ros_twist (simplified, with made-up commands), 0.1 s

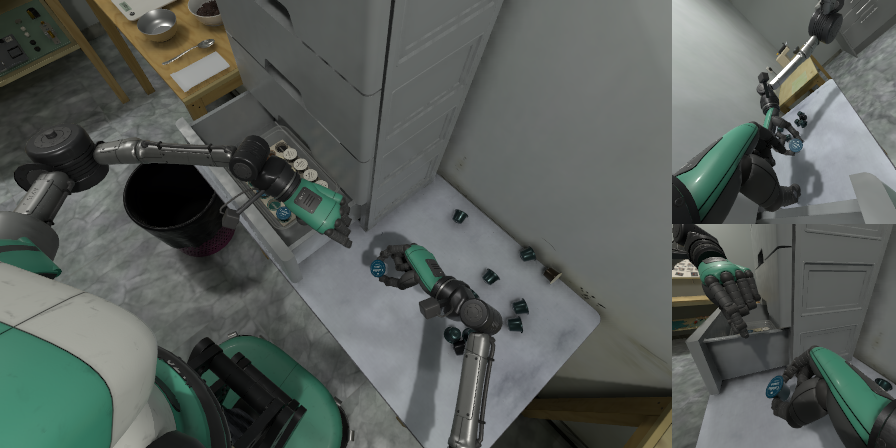R 483 -119 113, -29 60 -74, 76 62 21, 12, tips 14 28 124, 16 66 125, 7 45 63, -10 43 56, -22 42 51. L 456 -14 187, 18 -25 -95, -1 97 -26, 32, tips 15 -14 124, 15 -79 125, 6 -43 74, -10 -40 66, -21 -39 59. Base. Camera 235 -205 850, 33 28 -90, 60 -80 -3

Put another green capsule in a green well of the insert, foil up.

right_twist: {linear: {x: -0.065, y: 0.065, z: 0.033}, angular: {x: 0.37, y: 0.30, z: -0.30}}
right_gripper: {position: 0.000}
right_thumb: {thumb_x: 0.000, thumb_y: 0.000, thumb_z: 0.000}
right_index: {index_x: 0.000, index_y: 0.000, index_z: 0.000}
right_middle: {middle_x: 0.000, middle_y: 0.000, middle_z: 0.000}
right_ring: {ring_x: 0.000, ring_y: 0.000, ring_z: 0.000}
right_little: {little_x: 0.000, little_y: 0.000, little_z: 0.000}
left_twist: {linear: {x: -0.052, y: -0.160, z: -0.057}, angular: {x: -0.24, y: -0.07, z: 0.23}}
left_gripper: {position: 0.032}
left_thumb: {thumb_x: 0.000, thumb_y: 0.000, thumb_z: 0.000}
left_index: {index_x: 0.000, index_y: 0.000, index_z: 0.000}
left_middle: {middle_x: 0.000, middle_y: 0.000, middle_z: 0.000}
left_ring: {ring_x: 0.000, ring_y: 0.000, ring_z: 0.000}
left_little: {little_x: 0.000, little_y: 0.000, little_z: 0.000}
cmd_vel: {linear: {x: 0.000, y: 0.000}, angular: {z: 0.00}}
